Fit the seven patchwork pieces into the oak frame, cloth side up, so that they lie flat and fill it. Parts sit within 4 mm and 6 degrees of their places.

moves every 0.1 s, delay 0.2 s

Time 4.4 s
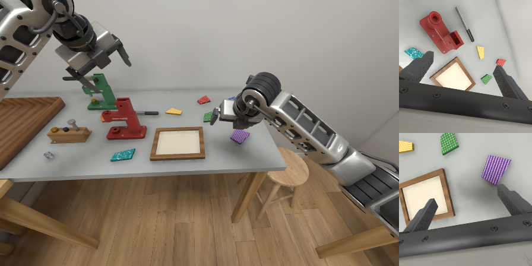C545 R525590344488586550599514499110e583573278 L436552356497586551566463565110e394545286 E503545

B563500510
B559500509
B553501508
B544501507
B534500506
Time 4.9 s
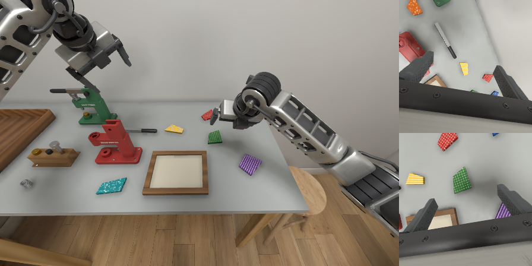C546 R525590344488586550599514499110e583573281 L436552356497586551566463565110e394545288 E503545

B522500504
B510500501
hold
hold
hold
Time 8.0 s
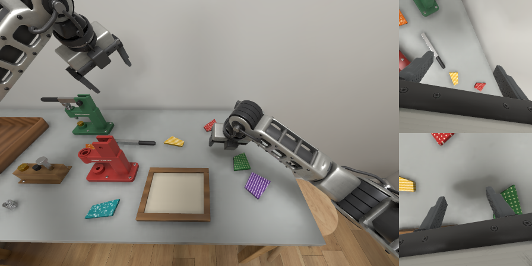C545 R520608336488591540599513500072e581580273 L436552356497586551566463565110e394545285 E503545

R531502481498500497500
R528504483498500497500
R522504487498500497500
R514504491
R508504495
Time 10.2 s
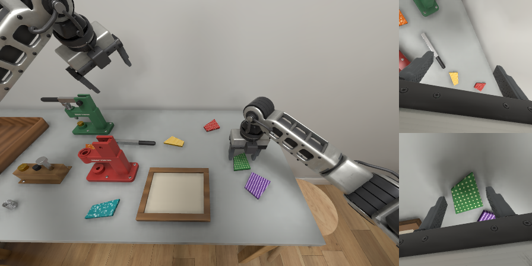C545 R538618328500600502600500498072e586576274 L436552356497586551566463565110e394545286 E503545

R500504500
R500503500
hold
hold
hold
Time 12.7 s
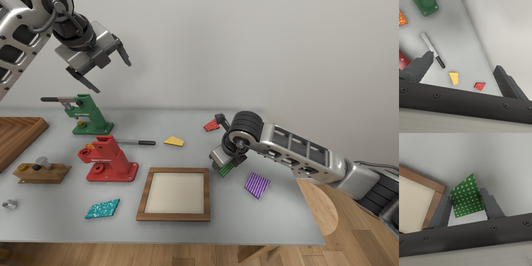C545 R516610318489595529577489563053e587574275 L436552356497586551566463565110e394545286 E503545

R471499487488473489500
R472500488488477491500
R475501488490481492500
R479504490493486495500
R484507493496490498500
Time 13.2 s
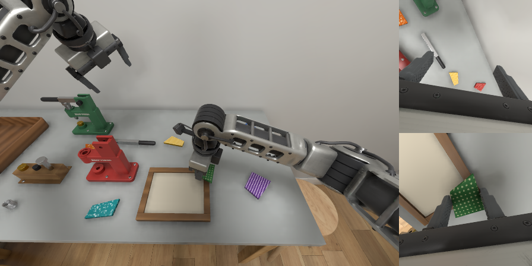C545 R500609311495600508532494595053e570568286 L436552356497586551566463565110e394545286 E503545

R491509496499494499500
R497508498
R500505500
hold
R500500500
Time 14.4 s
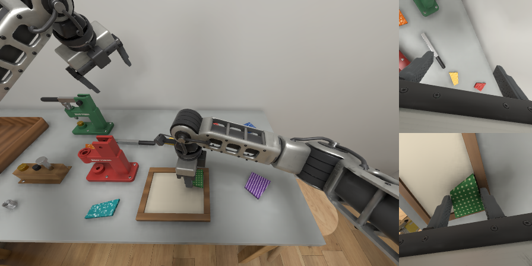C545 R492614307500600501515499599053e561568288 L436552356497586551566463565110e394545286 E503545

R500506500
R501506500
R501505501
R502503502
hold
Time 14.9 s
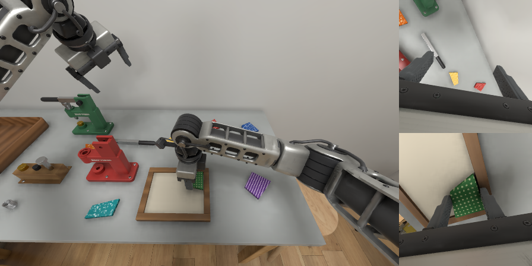C545 R493617307500600501515499599053e561569287 L436552356497586551566463565110e394545286 E503545

R500500500500500501510
R500500500500500501508
R500500500500500500500
hold
hold
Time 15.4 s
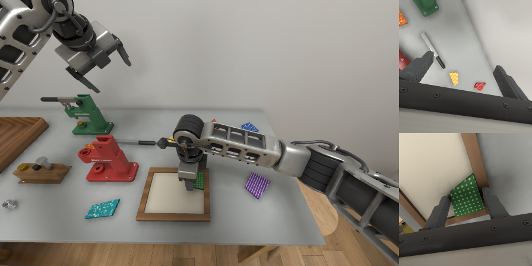C545 R493617308499600501515499599061e562569287 L436552356497586551566463565110e394545286 E503545

hold
R500495500
R501490500500499500500
R506485500501497501500e506498500
R513483499503493502515
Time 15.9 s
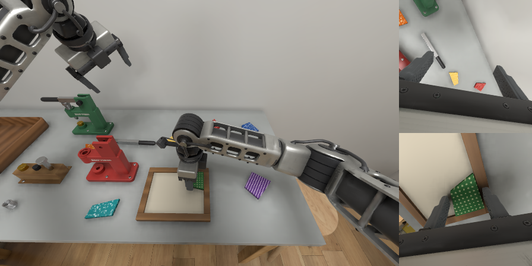C545 R493616308500600501515499599061e562569287 L436552356497586551566463565110e394545286 E503545

R525487498508488503500
R536491498512482505500
R544495497515476503500
R549498495514471500500
R550501495506469494500
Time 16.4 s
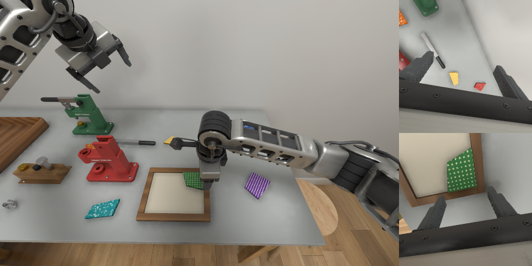C545 R506609307492599514493485599076e576567285 L436552356497586551566463565110e394545285 E503545

R550502496497469489500
R548504496490470489500
R545506497487473491500
R540510497489478493500
R533513497492483496500
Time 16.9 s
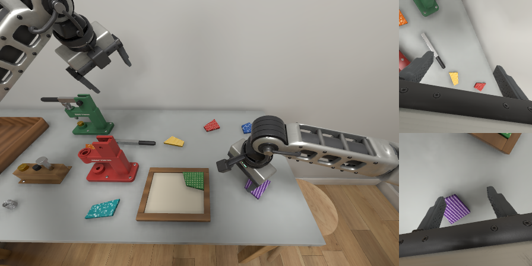C545 R532610304496599510439490579076e601558274 L436552356497586551566463565110e394545285 E504545

R521517498496490498500
R510520499499495499500
R503517500500498500500
R501510500
R500505500500500500500
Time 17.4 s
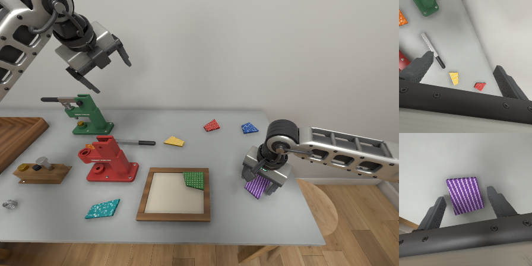C545 R545619303500600500423500564076e607556269 L436552356497586551566463565110e394545285 E503545

hold
hold
hold
R500500500500500500476
hold
hold
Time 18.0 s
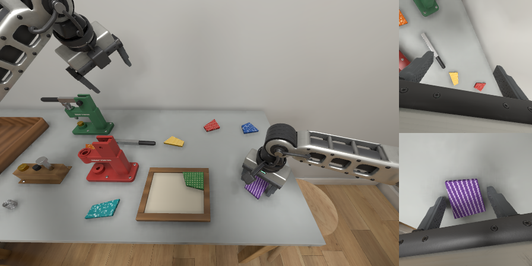C545 R545621303500600500423500564076e607557268 L436552356497586551566463565110e394545285 E503545

hold
hold
R500500500500500500490
hold
hold
R500495500
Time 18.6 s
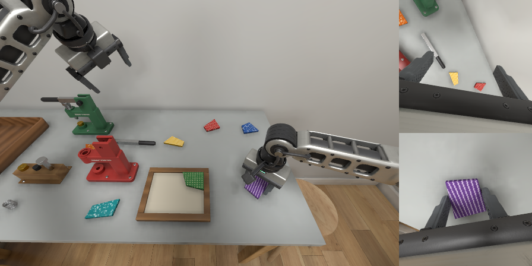C545 R545621303500600500423500564058e607557268 L436552356497586551566463565110e394545285 E503545

R499490500500502500500
R495486499500508500500
R489484498501515500500
R483485497502523501500
R478489495504528502500
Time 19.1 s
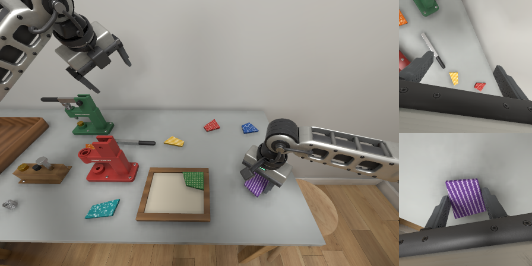C545 R543616303500600500428500570058e607556269 L436552356497586551566463565110e394545285 E503545

R475493494505532503500
R475495495505535504500
R477496496505536506500
R478497495504536507500
R478498495503536507500
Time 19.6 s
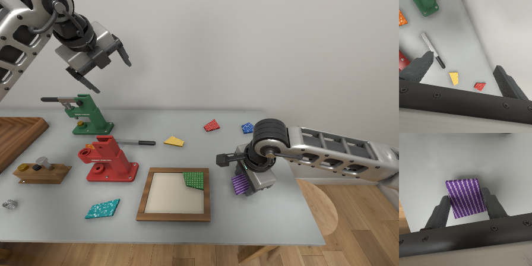C545 R532611301498600508471492595058e602560273 L436552356497586551566463565110e394545285 E503545

R478498495502536507500
R479499496500536508500
R479499496499536508500
R479499496497536507500
R478499495495536506500
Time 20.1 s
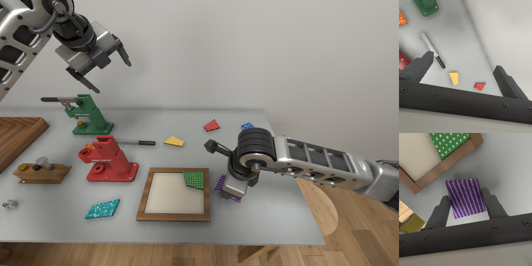C545 R520610298493598516538488592058e594568274 L436552356497586551566463565110e394545285 E503545

R478500495493536504500e475506510
R477500495492535502500e476493518
R476500495492535501500e476485522
R476500495492534500500e474483521
R477500495492530498500e474483519
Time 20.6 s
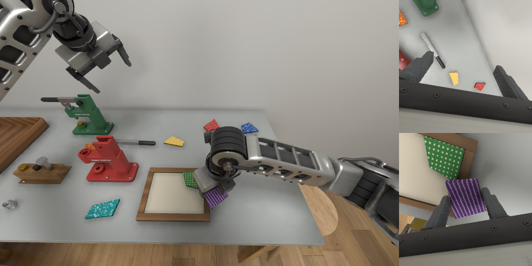C545 R507610295494599510591501542058e581572279 L436552356497586551566463565110e394545285 E503545

R478500495494526498500e473490513
R480503496496521498500e477494509
R483505496497516499500e482495506
R490506498499509500500e490497503
R496507499500503500500
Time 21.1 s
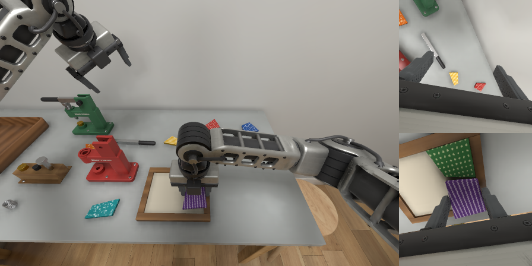C545 R495611293500600500600500494058e567566288 L436552356497586551566463565110e394545286 E503545

R499505500500501500500
hold
hold
hold
R500502500
R501504500
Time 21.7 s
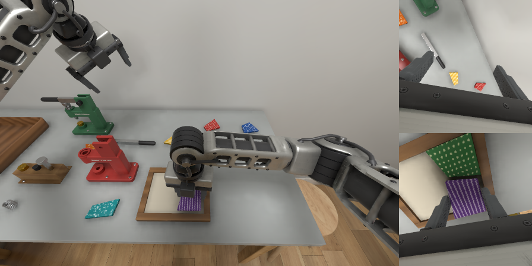C545 R493613293500600500599500488058e565565288 L436552356497586551566463565110e394545286 E503545

R501506500
R500506500
R500506500
R500505500
R501504500
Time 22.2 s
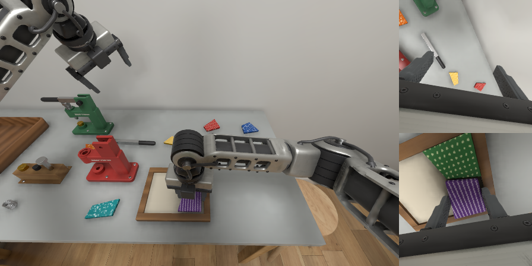C545 R493615293500600500599500488058e565566288 L436552356497586551566463565110e394545286 E503545

R502502499
R502501499
R503501499
hold
R502501500
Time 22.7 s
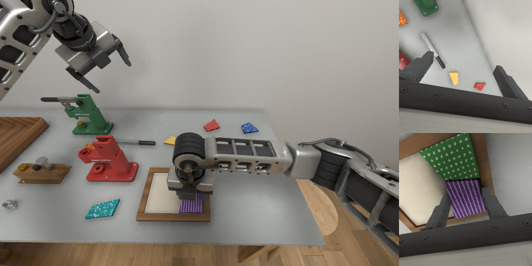C545 R494617292500600500599500488058e566567287 L436552356497586551566463565110e394545286 E503545

R502500500
R501500500500500499510
R500500500500500499508
hold
hold
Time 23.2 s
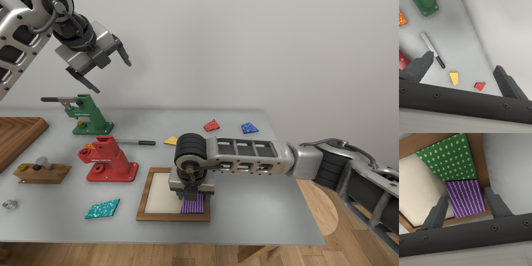C545 R495617292501600500599499488067e566567287 L436552356497586551566463565110e394545286 E503545

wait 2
R500496500 L497502499
R501491500 L492506498500499499500
R502484502501500501500 L485511495499497498500
R505478506502500501500 L478516493498494498460
R511473514505500503500 L470522491498491498460
R517470519508500506500 L463528489497488498460
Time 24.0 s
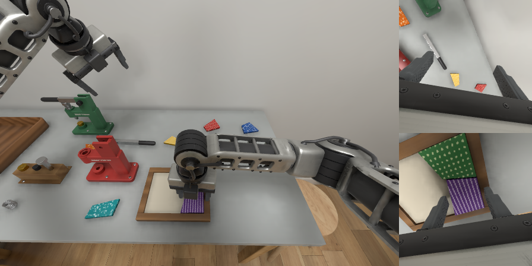C545 R495613293500600500599500488066e567566288 L432555354498586551564463567110e391546283 E503545

R520470522512500507500 L458533487496484497500
R519472523515500507500 L457537487495482496500
R519474523515500507500 L458542487491481494500
R521474524515500506500 L461546488486480492500
R522474526512500503500 L467548490483480491500
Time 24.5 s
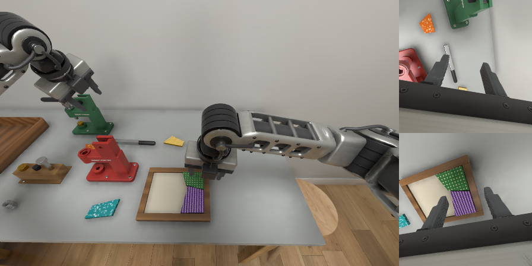C545 R504598302490598518599512489066e580558288 L412571349490590543543464583058e381549269 E503545

R523473527509500500500 L473549491484482492500
R525471529508501498500 L481546494488486494500
R526470530509502497500 L488541496493489496500
R524472527507501498500 L493533498497492498500
R521476523504500499500 L497526499499494499500
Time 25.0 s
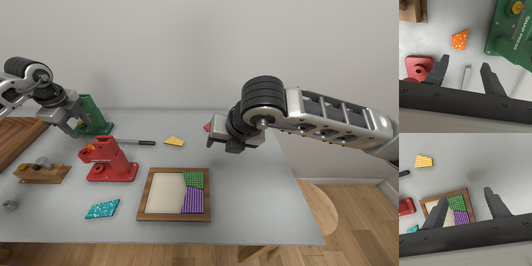C545 R516583317486591539598518492066e593550284 L396596344494599515508485599058e381554266 E503545

R517481519502501499500 L499518499
R513486515 L499510500500498500500
R508490510501500500500 L499505500500499500500
R505494506
hold
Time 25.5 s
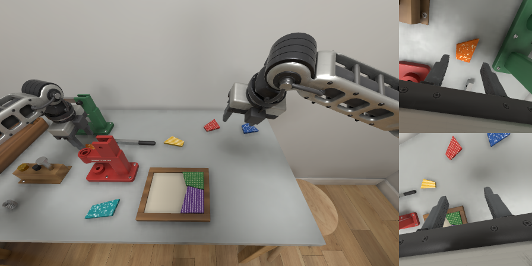C545 R527571328489588546598516492066e598543281 L394609343495599511498489599058e383558266 E503545

hold
hold
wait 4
L500502501499500500500
L500506501498500499500
L501511501496500498500
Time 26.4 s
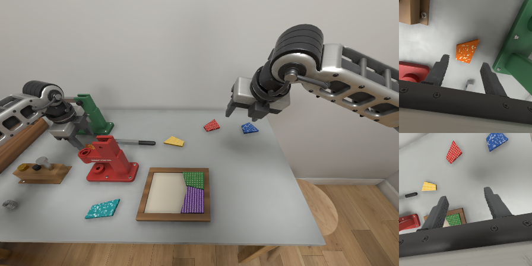C545 R528569330489588546598516492066e599542281 L394610343495599511498489599058e383558266 E503545

L500515501494501497500
L500516501494501497500
L500515501495500498500
R500500499 L500512501497500499500
L500510500
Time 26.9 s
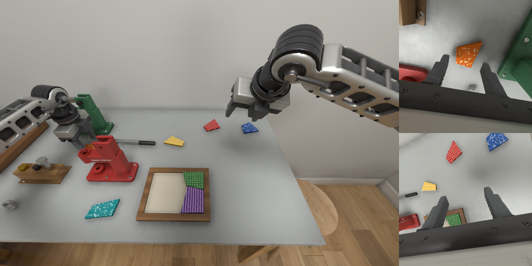C545 R528569330489588546598516492066e599543281 L394616344499600503499497600058e386560270 E503545

R500500500 L500507500499500500500
L500504500
hold
hold
hold
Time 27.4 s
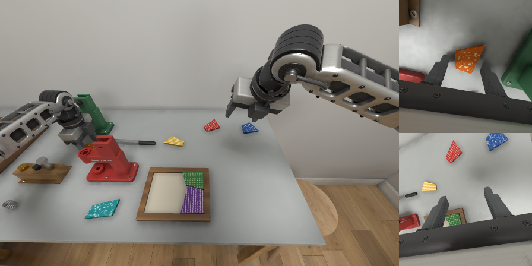C545 R528569330489588546598516492066e599543281 L394620344500600500498500600058e389562272 E503545

L500500500500500500474
hold
hold
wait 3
L500495500500500500490
L500489500501501500500
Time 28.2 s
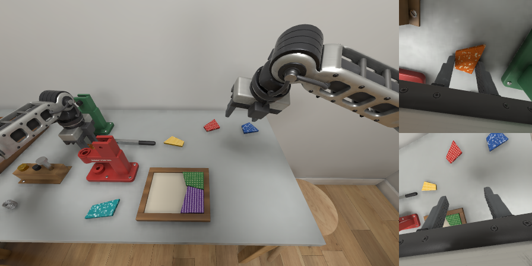C545 R528569330489588546598516492066e599543281 L394620344500600500498500600039e389562272 E503545

L501479500501506500500
L504469501501513501500
L512461504503521502500
L520458507506528503500
L528464509510531506500
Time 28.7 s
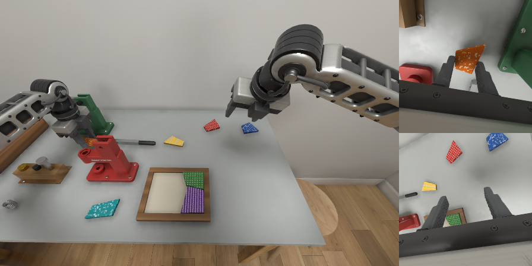C545 R528569330489588546598516492066e599543281 L395610344499600502512498599038e387559272 E503545

L534473511514532509500
L537483512517532511500
L537489512518532511500
L537495512516532512500
L538497512514532513500
